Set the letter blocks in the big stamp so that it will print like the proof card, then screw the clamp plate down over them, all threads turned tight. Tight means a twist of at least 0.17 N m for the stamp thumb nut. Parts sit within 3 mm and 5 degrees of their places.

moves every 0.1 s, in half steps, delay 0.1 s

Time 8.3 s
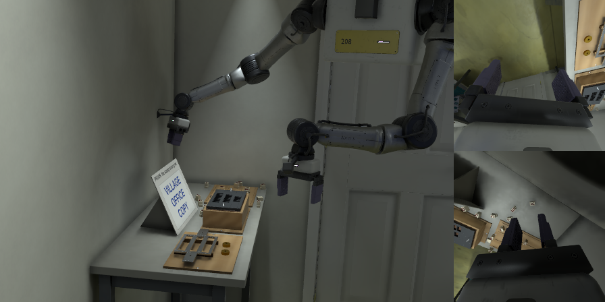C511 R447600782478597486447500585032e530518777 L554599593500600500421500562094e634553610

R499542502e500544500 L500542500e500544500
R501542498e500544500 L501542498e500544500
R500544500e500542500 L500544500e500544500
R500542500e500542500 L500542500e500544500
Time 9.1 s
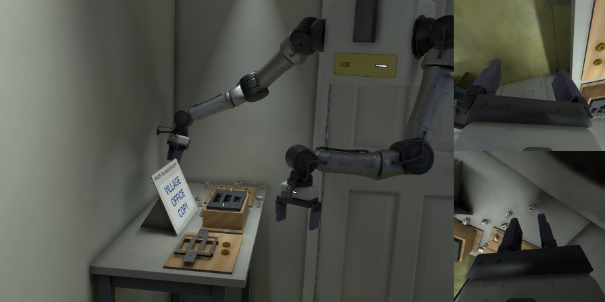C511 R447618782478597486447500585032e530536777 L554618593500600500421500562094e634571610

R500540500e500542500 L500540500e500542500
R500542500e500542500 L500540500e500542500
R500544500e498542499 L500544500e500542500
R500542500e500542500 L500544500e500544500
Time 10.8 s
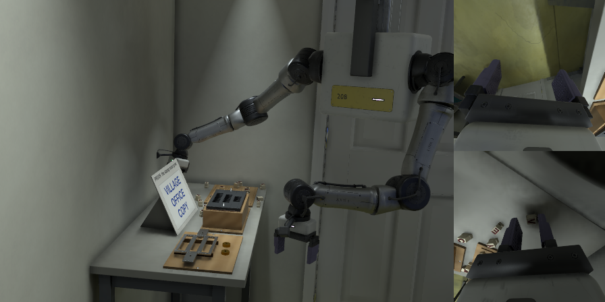C511 R447641782478597486447500585032e530560778 L554641593500600500421500562094e634596609

R496514500500504500500
R497524501
R500532500
R501532498
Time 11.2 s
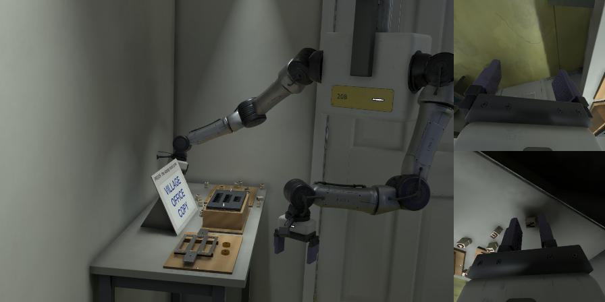C511 R446644782478597487450500586032e528562775 L554641593500600500421500562094e634596610

R501526498
R500518500
R499510502
hold
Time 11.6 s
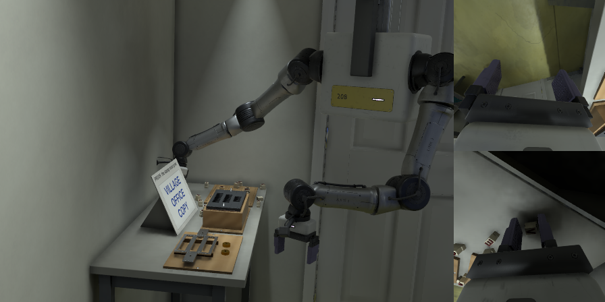C511 R446650782477597487450500586032e526565771 L554641593500600500421500562094e634596610

R500502500
R500500500500500500468
hold
R500500500
hold
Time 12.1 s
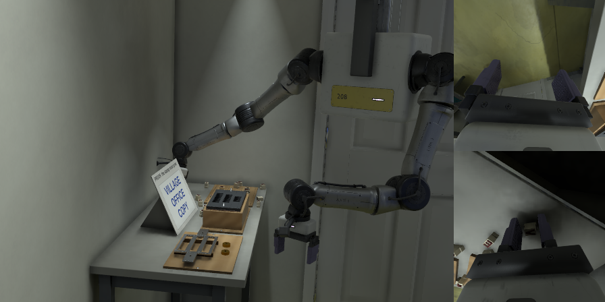C511 R446650782477597487450500586032e526566771 L554641593500600500421500562094e634596610

hold
hold
hold
hold
R500490500
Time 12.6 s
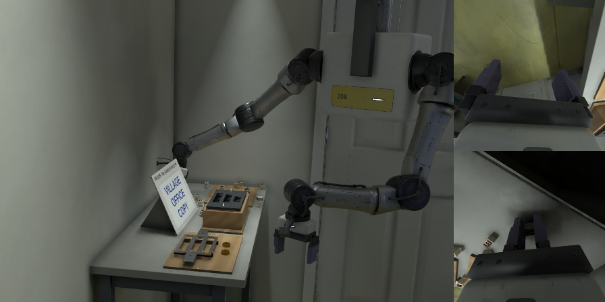C511 R446650782477597487450500586019e526566771 L554641593500600500421500562094e634596610

R502478501
R510454498501498498500
R522434491499494497500
R550420476499484497500
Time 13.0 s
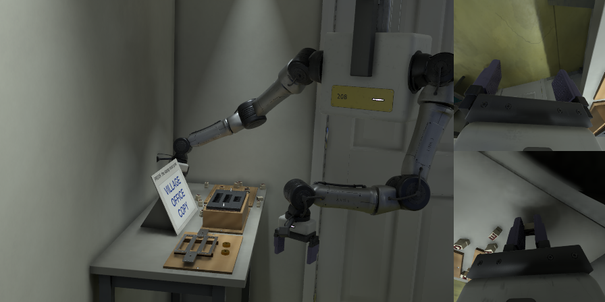C511 R447644782478597487449500586019e528563775 L554641593500600500421500562094e634596610

R578416461499474497500
R602428442498466495500e606476552
R611444429499462493500e614524518
R608468416499458493500e608558490
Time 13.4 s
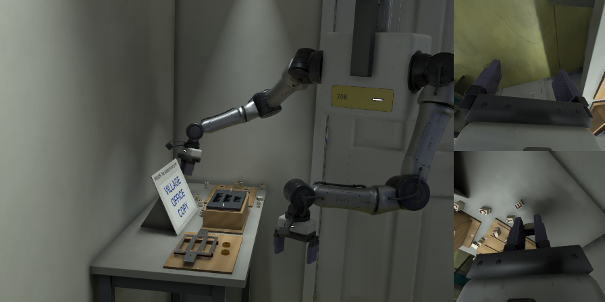C511 R464628773483597484434501575019e545553789 L554641593500600500421500562094e634596609

R601486408501458494500e582548486
R587498401502458492500e560544479
R577500393502458492500e539532482
R567502384501458494500e512522486
